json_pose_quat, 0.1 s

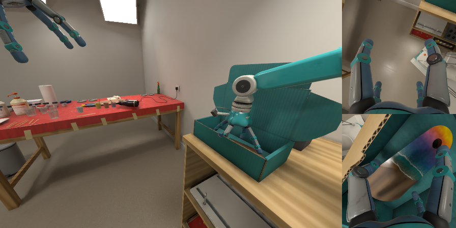R 535 -298 42, 0 0 -100, 39 -92 -1, 97, tips 0 -57 123, 90 0 114, 0 54 123, -91 0 113. L 487 235 348, 30 -23 -93, -5 -97 22, 126, tips 0 73 123, 73 0 123, 0 -73 123, -73 0 123. Base. Camera 169 -9 302, 93 -9 -35, -10 -100 0
{"right": {"position": [0.535, -0.298, 0.042], "rotation": [0.003, -0.980, -0.197, 0.001], "gripper": 0.097, "thumb": [0.000, -0.057, 0.123], "index": [0.090, 0.000, 0.114], "middle": [0.000, 0.054, 0.123], "ring": [-0.091, 0.000, 0.113]}, "left": {"position": [0.487, 0.235, 0.348], "rotation": [0.114, 0.982, -0.008, 0.151], "gripper": 0.126, "thumb": [0.000, 0.073, 0.123], "index": [0.073, 0.000, 0.123], "middle": [0.000, -0.073, 0.123], "ring": [-0.073, 0.000, 0.123]}, "base": [0.000, 0.000, 0.000]}

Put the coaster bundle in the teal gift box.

{"right": {"position": [0.533, -0.299, 0.087], "rotation": [0.003, -0.979, -0.206, 0.001], "gripper": 0.108, "thumb": [0.000, -0.062, 0.123], "index": [0.094, 0.000, 0.110], "middle": [0.000, 0.060, 0.123], "ring": [-0.095, 0.000, 0.110]}, "left": {"rotation": [0.113, 0.982, -0.008, 0.152]}}
